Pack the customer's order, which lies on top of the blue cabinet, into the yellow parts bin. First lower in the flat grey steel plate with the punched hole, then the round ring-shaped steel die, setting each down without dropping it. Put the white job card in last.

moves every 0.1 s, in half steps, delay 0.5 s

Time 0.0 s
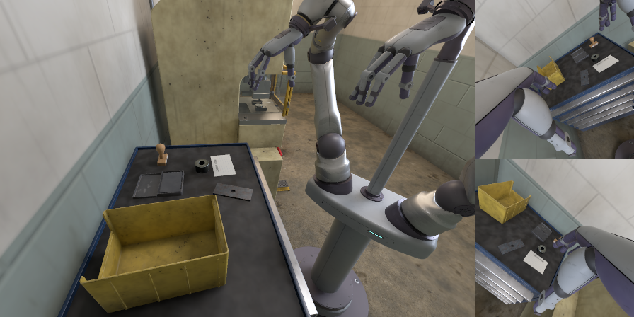C535 R531545416500600500404500473106t516488636i528615637m505616638r482616634 L580534361500600500596500527105t517512636i528385637m505384638r482384634

hold
Rm500498500
Rm500480500r501490502
Rm500458495r504459498
Rm500437476r506432479
Rm500443461r505434459
Rr503462465
Rm500488483r501484476
Rr500495488
Ri500499500r500497493
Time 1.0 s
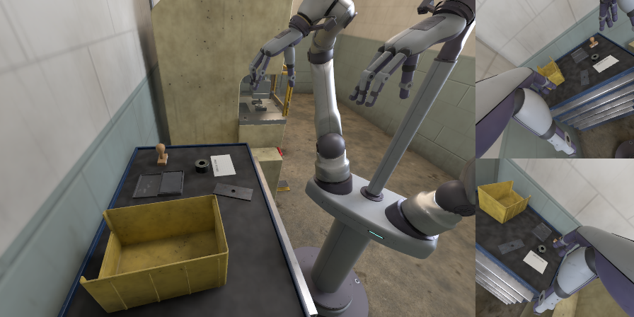C535 R531545416500600500404500473100t516488636i528615637m506593638r484599636 L580534361500600500596500527105t517512636i528385637m505384638r482384634

R495510493500496500500t500506501i499494501
R487524482500488500500t500511501i499489501
R476544467501478498500t500513501i499487501
R466560453501470498500t500512500i499489500
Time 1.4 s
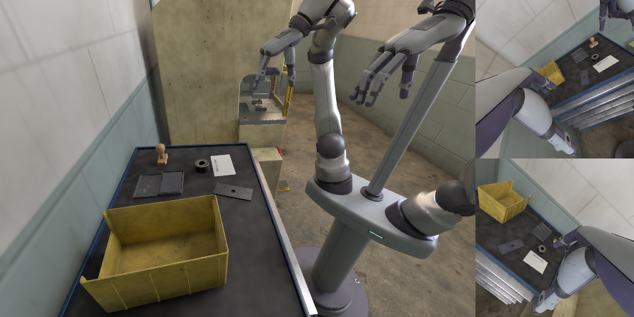C535 R531545416500600500404500473072t517488636i528615637m506537600r489534596 L580534361500600500596500527105t517512636i528385637m505384638r482384634

R460568446500464500500t500510498i499490497
R460572443498462499500t500510492i499490491
R460572443498464499500t500506491
R460574443500464500500t500503492i500495490
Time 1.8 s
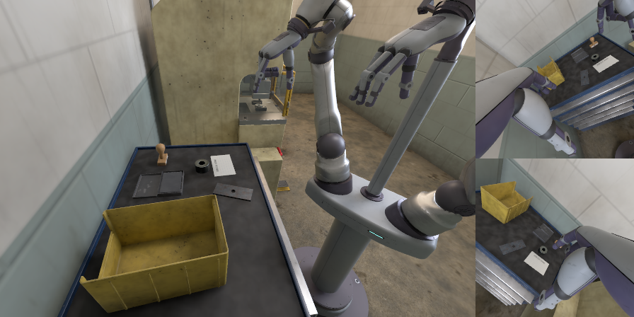C535 R529547414500600500405500469062t517494637i528608638m505537599r489531589 L580534361500600500596500527105t517512636i528385637m506384638r482384634

R459572445499462502500t500502494i500498496
R459572445500462500500t500506498i500495499m500499498r500500498
R460572443500464500500t500501497i500500499m500500499r500500499
R458574442500464500500t500503499i500497499m500499498r500500498
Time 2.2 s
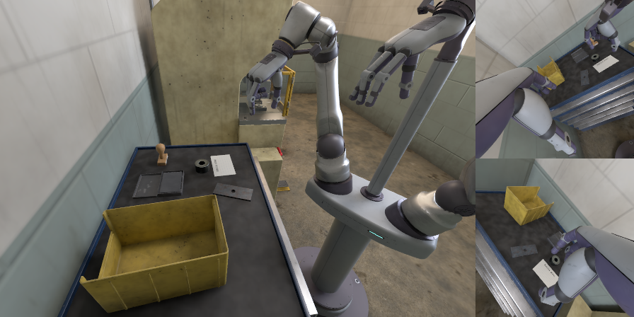C535 R522561403501600501416502446039t517509634i526593635m506537599r489531589 L580534361500600500596500527105t517512636i528385637m506384638r482384634

R461574446500464500500t500506499i499494498m500498495r500499495
R462578447500464500500t500499499i500501498m500500501r500500501
R469584455500472500500
R478596468498480499500
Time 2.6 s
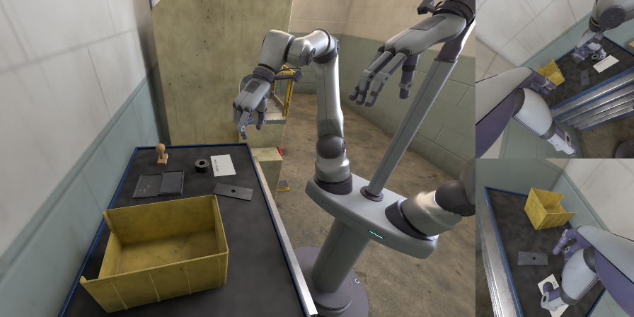C535 R513577390502600503434503425031t517515625i526587627m506536599r489531588 L580534361500600500596501527105t517512636i528385637m506384638r482384634

R489574486497490501500
R496536495
hold
hold
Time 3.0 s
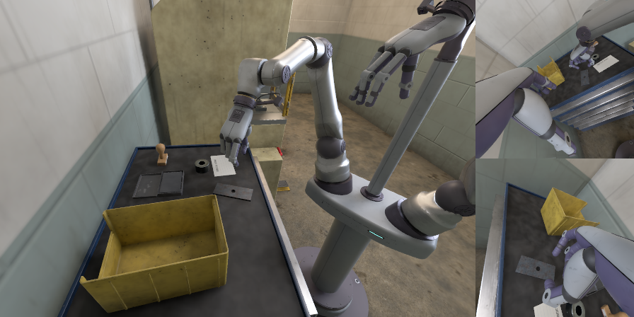C535 R505593378502600504457504410024t517519624i526583625m506535595r489530585 L580534361499600500596501527105t517512636i528385637m506384638r482384634

R500502500
R500512500500498500500
R501524498
R501536498500498500500
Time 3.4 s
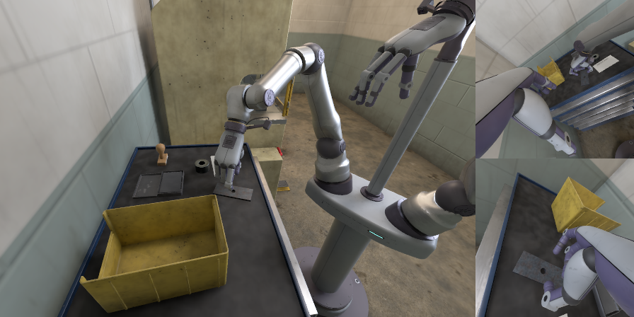C535 R502607373501600503466503406030t517515623i526587624m505536598r489531588 L580534361500600500596500527105t517512636i528385637m506384638r482384634

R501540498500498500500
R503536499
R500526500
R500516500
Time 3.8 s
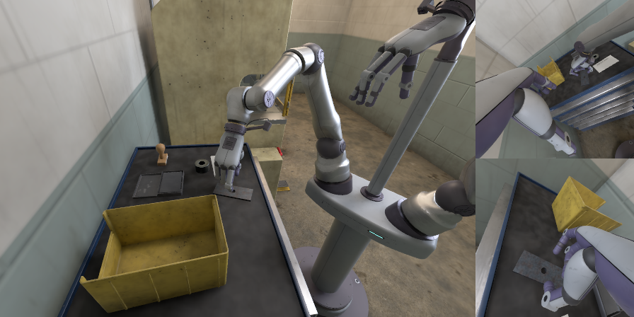C535 R502609373501600503467503406030t517515623i526587624m505536598r489531588 L580534361500600500596500527105t517512636i528385637m505384638r482384634

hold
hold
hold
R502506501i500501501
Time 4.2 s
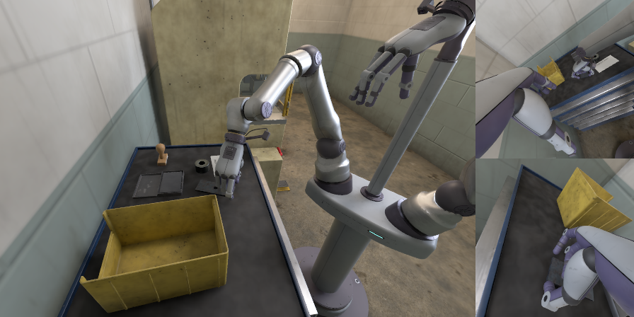C535 R502617373501600503468503405030t517515623i526587624m505536598r489531588 L580534361500600500596500527105t517512636i528385637m505384638r482384634

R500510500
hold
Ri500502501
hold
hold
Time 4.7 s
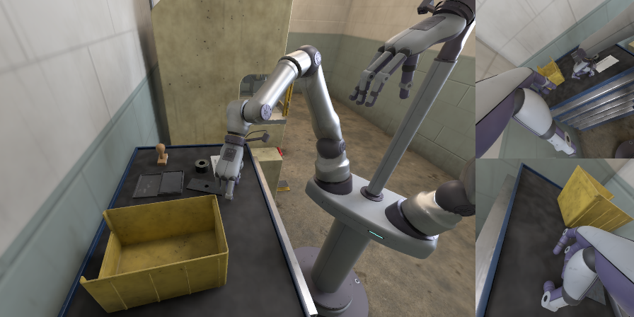C535 R502618373501600502468503405030t517515623i526587624m505536598r489531588 L580534361500600500596500527105t517512636i528385637m506384638r482384634

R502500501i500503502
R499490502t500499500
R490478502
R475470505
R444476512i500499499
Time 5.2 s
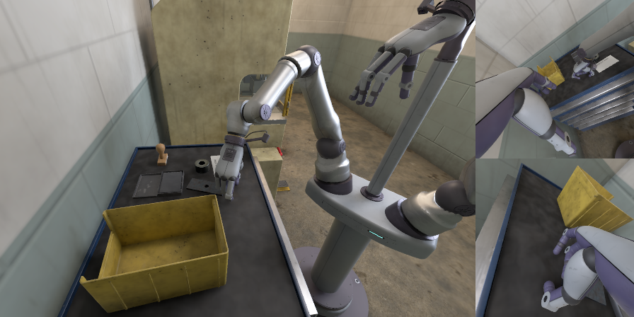C535 R502618373501600502468502405030t517515623i526586623m505536598r489531588 L580534361500600500596500527105t517512636i528385637m505384638r482384634

R419490517
R408496520i500499499
R413496520502502501500
R444498512
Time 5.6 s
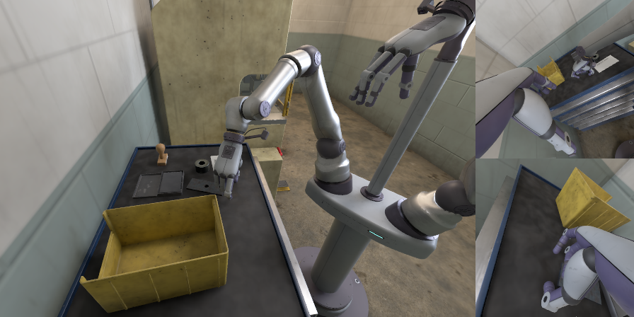C535 R500615373501600503468503405032t517514623i526589625m506536598r489531588 L580534361500600500596500527105t517512636i528385637m506384638r482384634

R480500503
hold
hold
R503508499
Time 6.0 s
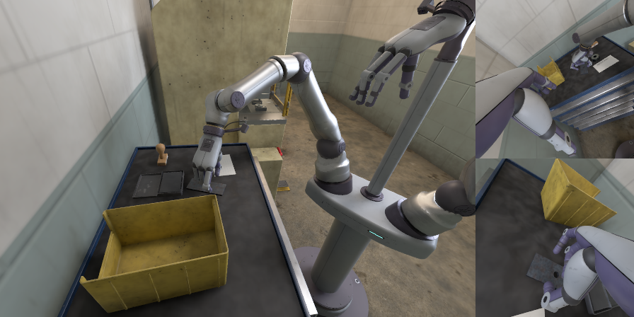C535 R483612377501600503468503405032t517514623i526588624m506536598r489531588 L580534361500600500596500527105t517512636i528385637m506384638r482384634

R504518500
R504522500500498500500
R504522500
R503522499
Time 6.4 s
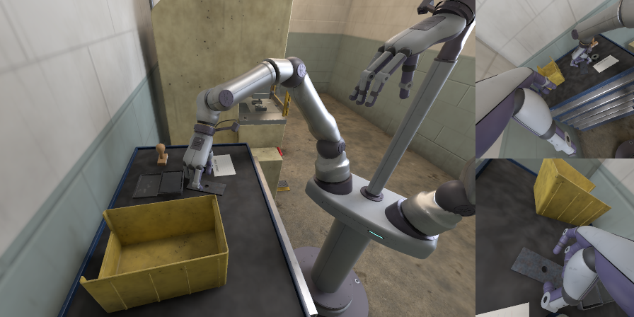C535 R479612378501600504467504406032t517514623i526588624m506536598r489531588 L580534361500600500596500527105t517512636i528385637m505384638r482384634

R500520500
R500512500
hold
hold
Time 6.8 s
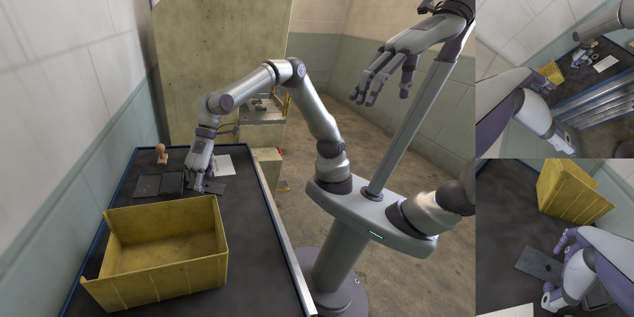C535 R479615378501600504468504405032t517514623i526588624m505536598r489531588 L580534361500600500596500527105t517512636i528385637m505384638r482384634

R501516503t500507493i500495491
R501522503
Ri500494493
Rt500496502i500496498
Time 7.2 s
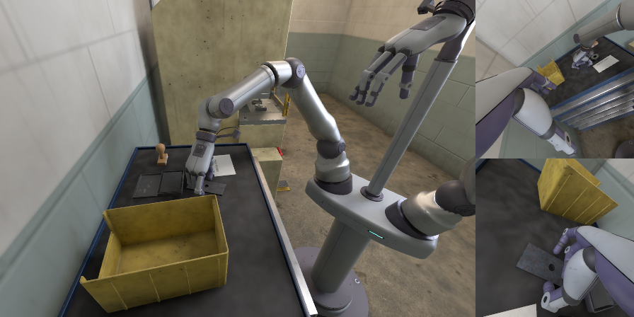C535 R480618377501600503468503405031t517514623i526587623m505536598r489531588 L580534361500600500596500527105t517512636i528385637m505384638r482384634

Rt500504500m500500499r500500499
Ri500498500m500499497r500499497
Rt501506498i500498499m500499496r500499496
R500506500
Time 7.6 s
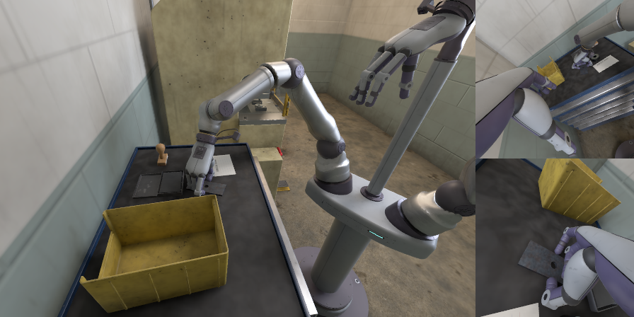C535 R480620378501600503468503405023t517520617i526583615m506536598r489531588 L580534361500600500596500527105t517512636i528385637m506384638r482384634

R500504500m500499498r500500498
R501502498
R500500500
R500500500
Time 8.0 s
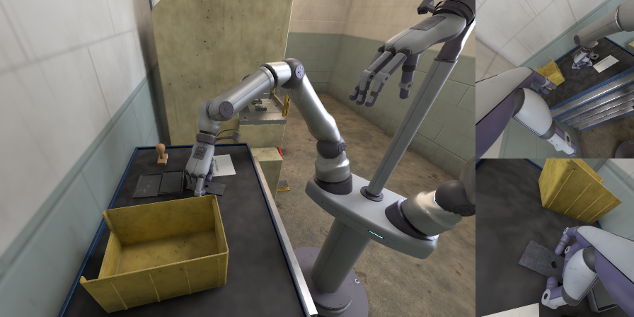C535 R480620378501600504468504405021t517521617i526581614m506535596r489530586 L580534361500600500596500527105t517512636i528385637m505384638r482384634

R500498500
hold
R500496500
R500496500
R500496500t500504499i500496499m500500499
Rt500504499i500496499r500499499
R500496500t500505499m500500498r500499498
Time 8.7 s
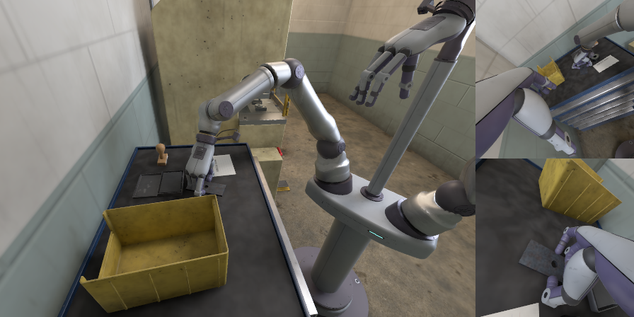C535 R480620378501600504468504405020t517522616i526582614m506534594r489530584 L580534361500600500596500527105t517512636i528385637m505384638r482384634

R500494500t500506498i499495498
Ri500494497m500499498r500500498
hold
Rt501507498i499492497r500500498
hold
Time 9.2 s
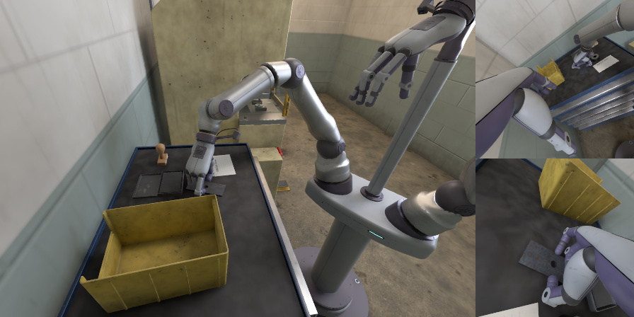C535 R480619378501600504468504405018t517523616i526581614m505534593r489530583 L580534361500600500596500527105t517512636i528385637m506384638r482384634

Rt501508498i499491497m500500498
R500494500t501509497i499491496r500500499
R500488500
R498482499t501511497i499490495m500499498r500500498
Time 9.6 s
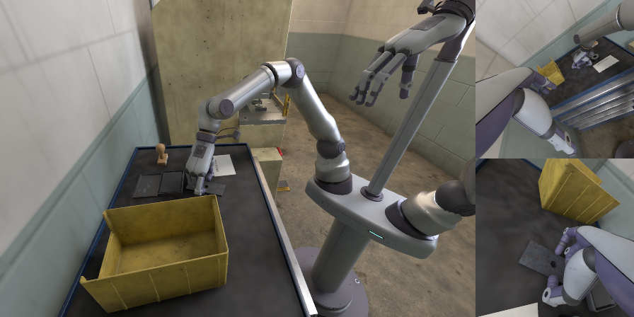C535 R480618378501600504468504405017t517523616i526581614m505534591r489529580 L580534361500600500596500527105t517512636i528385637m506384638r482384634

R500476500
R501468498t502512496i499488494
R501466498
R500478500t502513496i499487494m500500498r500499498
R500492500
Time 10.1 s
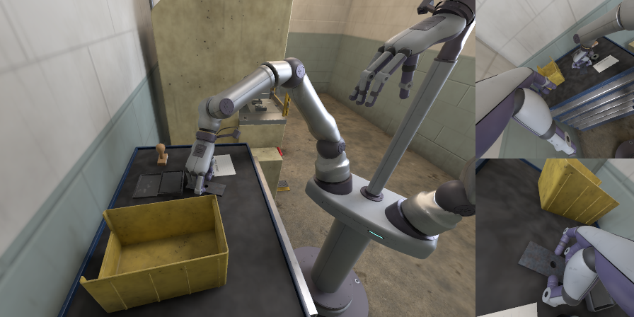C535 R480617378501600504468504405017t517523616i526580615m505534589r489529579 L580534361500600500596500527105t517512636i528385637m505384638r482384634

Rt502514495i499486493
hold
R500496500t503515494i499485492m500500499r500500498
R499478497500502500500
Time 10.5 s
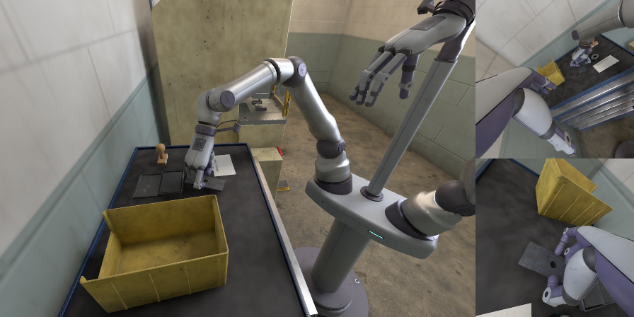C535 R480612377501600504468504405017t517523616i526580614m505533588r489529578 L580534361500600500596500527105t517512636i528385637m506384638r482384634

R497454492500504500500t502516494m500500498
R494434477499514502500t502517494i499484491r500500499
R492426460498524504500
R491426448499530506500t503518493i499483490m500499498r500500498
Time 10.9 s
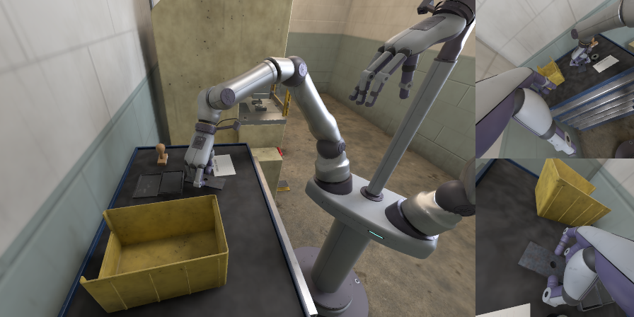C535 R480611377501600504468504405017t517523616i526580615m505533586r489528576 L580534361500600500596500527105t517512636i528385637m506384638r482384634

R489432443498534508500
R488434440498534508500
R487436442499534506500t503520492i499482489m500500498r500500499
R488446440499534506500
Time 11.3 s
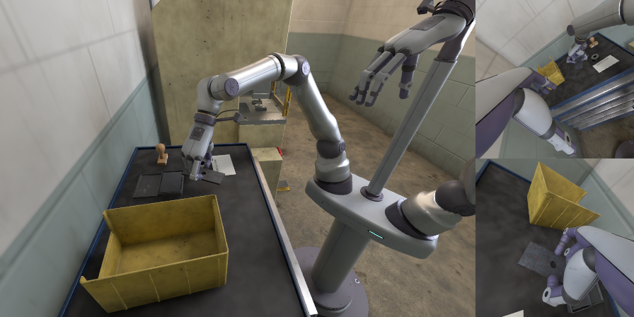C535 R479600374500600503461503408016t517524617i526580614m505533584r489528574 L580534361500600500596500527105t517512636i528385637m506384638r482384634

R488456440496534507500t503521492i499481489r500500499
R489466438494534508500
R490478436492534507500t503522491i498480488m500500498r500500499
R491490435490534506500
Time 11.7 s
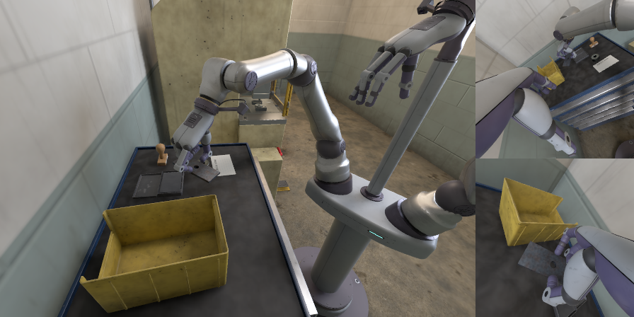C535 R476585362496600503439500421016t517524617i526580614m506532582r489528572 L580534361500600500596500527105t517512636i528385637m505384638r482384634

R491500435488532505500
R491508435487532504500
R491516435487532504500
R493520435486532506500
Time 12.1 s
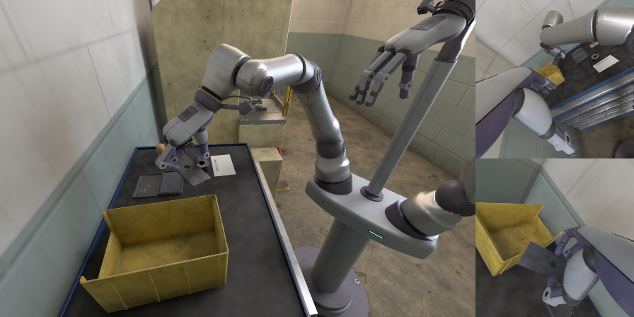C535 R474577349492600501421494439016t517524617i526580614m505532581r489528571 L580534361500600500596500527105t517512636i528385637m505384638r482384634

R493522435486532506500
R492520433486532506500
R493520435487530504500
R495512461492518503500
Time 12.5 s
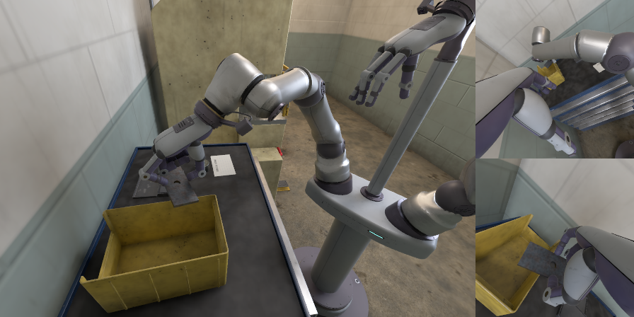C535 R472577334489599495408487462016t517524617i526580614m505532579r489528571 L580534361500600500596500527105t517512636i528385637m505384638r482384634

hold
hold
hold
R500500500502492501500
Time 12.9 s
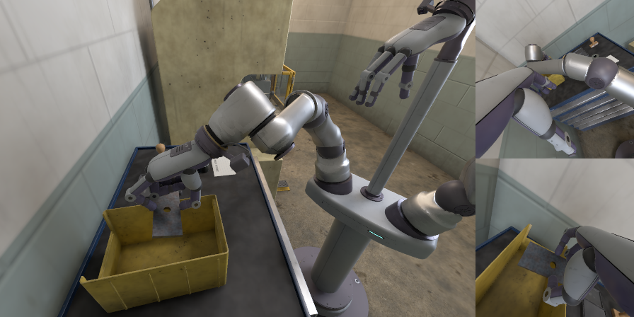C535 R470582320483598488403481487016t517524617i526580614m506532579r489528571 L580534361500600500596500527105t517512636i528385637m505384638r482384634

R503500499502484501500
R505498498501476498500
R508498497502470496500
R506498497502468496500
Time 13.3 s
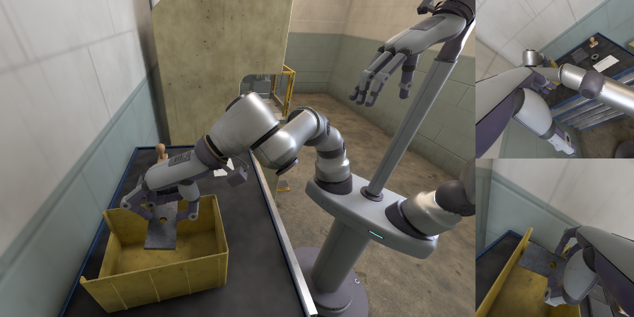C535 R469583316481597486402480492016t517524617i526580614m506532579r489528571 L580534361500600500596500527105t517512636i528385637m505384638r482384634

R506498497502466496500
R506500497502466496500
R505502498502468496500
R504524497502474496500
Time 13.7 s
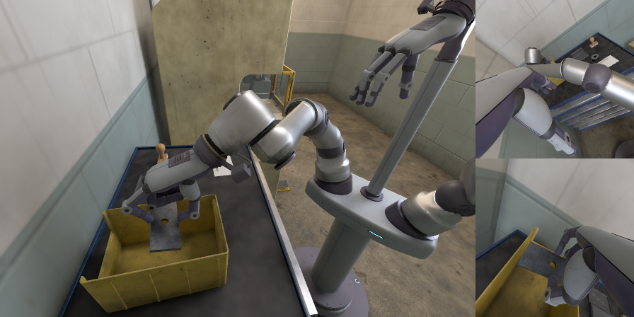C535 R470583316484598485404481478016t517524617i526580614m505532579r489528571 L580534361500600500596500527105t517512636i528385637m505384638r482384634

R502548501503482495500
R500558504502488492500
R499560502502490492500
R498558504505494494500
